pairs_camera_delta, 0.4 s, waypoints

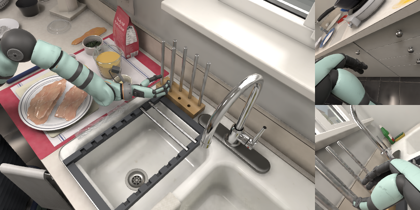R 20 -85 892, 73 -53 43, 68 58 -45, 26, tips 13 20 105, 17 59 106, 4 58 105. L -1192 -238 1101, -1 61 79, -6 79 -61, 81, tips 13 10 103, 18 -89 104, 3 -89 105. Base. Camera 775, 1 -61 -79

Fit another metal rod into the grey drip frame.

R: position x=+27 y=-21 z=+17 rotation rx=+0.3 ry=+0.1 rz=-0.7 grip=-4 thumb thumb_x=+0 thumb_y=+2 thumb_z=-1 index index_x=+0 index_y=-2 index_z=-1 middle middle_x=-1 middle_y=-2 middle_z=+0 | L: position x=+0 y=+0 z=+0 rotation rx=+0.0 ry=+0.0 rz=+0.0
